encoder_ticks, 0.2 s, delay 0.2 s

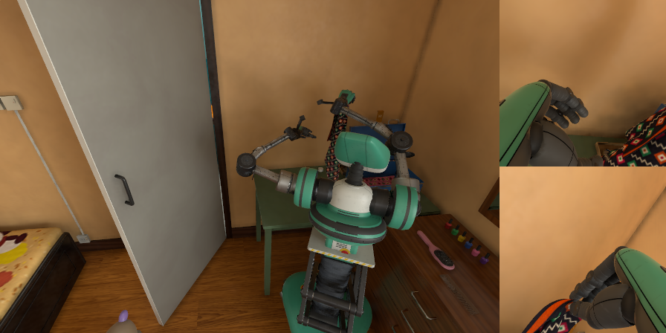R joints 144 -6 -84 64 40 -90 72, 598 103 589, 76 -15 -64, 62 -12 77, 0, tips 15 39 125, 22 51 126, 4 49 126, -12 47 122, -28 49 109. L joints 49 107 -13 128 86 -35 104, 527 256 394, 49 -74 -45, -83 -55 0, 50, tips 15 -14 124, 21 -79 125, 4 -79 125, -13 -80 122, -27 -82 109. Torso joints 159. Base. Camera -916 87 1080, 78 32 -54, 36 -93 -3
3691,1985,1094,2775,2499,1026,2871,0,15,39,125,22,51,126,4,49,126,-12,47,122,-28,49,109,2606,3260,1897,3507,3031,1652,3229,50,15,-14,124,21,-79,125,4,-79,125,-13,-80,122,-27,-82,109,159,0,0,2048

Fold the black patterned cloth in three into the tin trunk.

3699,1969,1081,2740,2504,1027,2868,0,18,66,114,20,37,120,5,40,122,-12,47,122,-28,49,109,2552,3255,1978,3521,2963,1602,3318,50,15,-14,125,21,-79,126,4,-79,125,-13,-80,122,-27,-82,110,157,0,0,2048
